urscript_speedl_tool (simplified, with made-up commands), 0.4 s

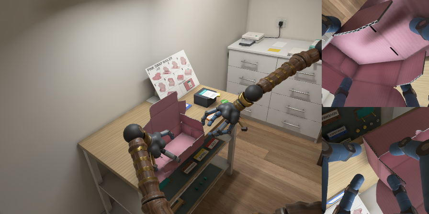R 190 786 972, -70 72 3, -70 -69 15, 74, tips 0 -46 179, 46 0 179, 0 47 179, -46 0 179. L -64 815 844, 36 83 43, -53 56 -64, 152, tips 0 86 179, 87 1 179, 0 -86 179, -87 0 179. Base. Camera 1683, -5 54 84, 100 10 0

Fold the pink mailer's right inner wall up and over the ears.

right: speedl(in_tool([0.009, 0.006, 0.025, 0.20, 0.20, -0.01]), a=5)
right: rq_move(160)
right: set_thumb([0.000, 0.000, 0.000])
right: set_index([0.000, 0.000, 0.000])
right: set_middle([0.001, -0.003, -0.001])
right: set_ring([0.000, 0.000, 0.000])
left: speedl(in_tool([0.000, -0.001, 0.000, 0.00, 0.00, 0.00]), a=5)
left: rq_move(35)
left: set_thumb([0.000, 0.003, 0.000])
left: set_index([0.001, -0.002, 0.001])
left: set_middle([0.000, 0.000, 0.000])
left: set_ring([0.000, 0.000, 0.000])
set_base([0.000, 0.000, 0.000])
